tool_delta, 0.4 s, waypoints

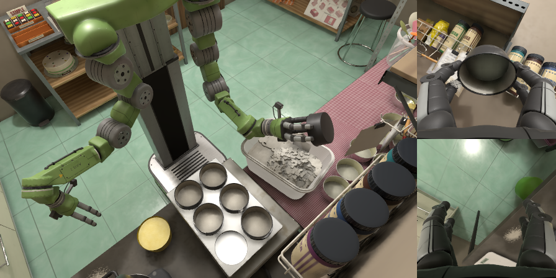R -575 935 331, 0 100 0, 97 0 -24, 126, tips 18 -74 147, 18 74 147, -18 74 147, -18 -74 147. L 284 682 498, 78 -46 -42, -62 -48 -62, 88, tips 19 54 147, 18 -50 147, -18 -53 147, -18 56 146. Base. Camera 1032, -7 82 57, 100 8 0

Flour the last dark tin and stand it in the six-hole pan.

R500500500i500500500m500500500r500500500 L474535492522466463485t500484500i500529497m500529498r500468498 B500500500
